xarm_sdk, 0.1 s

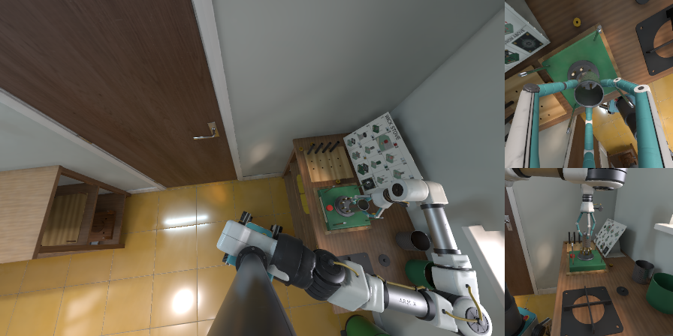R 393 -425 222, 0 0 -100, -88 47 0, 51, tips 0 -32 199, 27 16 199, -28 16 199. Base. Camera 32 10 1137, 34 15 -93, 39 -92 -1
arm.set_servo_cartesian([392.7, -424.7, 222.0, 179.8, -0.1, -117.8])
arm.set_gripper_position(246)
arm.move_thumb(0.0, -31.5, 198.6)
arm.move_index(27.1, 16.3, 199.1)
arm.move_middle(-27.7, 16.1, 199.1)
base.move(0.0, 0.0, 0.0)

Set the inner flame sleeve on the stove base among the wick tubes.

arm.set_servo_cartesian([412.8, -411.6, 210.0, 180.0, -0.1, -117.7])
arm.set_gripper_position(176)
arm.move_thumb(0.0, -16.9, 195.3)
arm.move_index(6.4, 5.0, 193.2)
arm.move_middle(-7.6, 4.2, 193.5)
base.move(0.2, 0.0, 0.0)
